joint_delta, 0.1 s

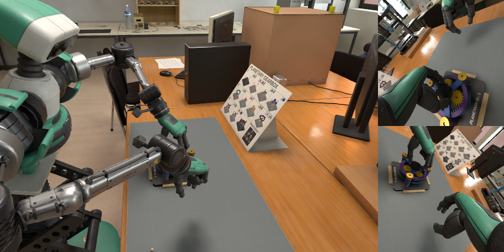R joints 125 78 -114 118 97 -48 -8, 500 -231 861, 0 1 -100, 70 71 0, 33, tips 14 23 124, 24 71 125, 7 71 125, -10 40 66, -22 39 59. L joints 111 40 -104 118 62 -53 52, 491 1 833, -1 0 -100, -79 61 1, 36, tips 15 -19 124, 24 -71 125, 6 -70 125, -10 -43 56, -22 -42 51. Torso joints 157. Base. Camera 401 -784 1377, 16 86 -49, 98 -17 2

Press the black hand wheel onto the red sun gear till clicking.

R500500500500500500500499t499500500i500500500m500500500r500500500l500500500 L497499499499496501501483t505460485i498520494m499519493r500500501l501501500 B500500500
